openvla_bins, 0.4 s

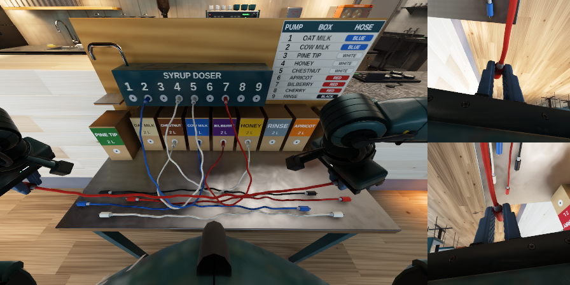R 300 92 341, 50 59 64, -20 -64 74, 14. L -443 102 341, -49 58 64, -19 65 -73, 14. Base. Head 0 41. Camera 1302, 0 -75 -66

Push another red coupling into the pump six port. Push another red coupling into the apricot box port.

128 121 118 128 125 126 0 128 124 117 129 131 130 0 128 128 128 128 128
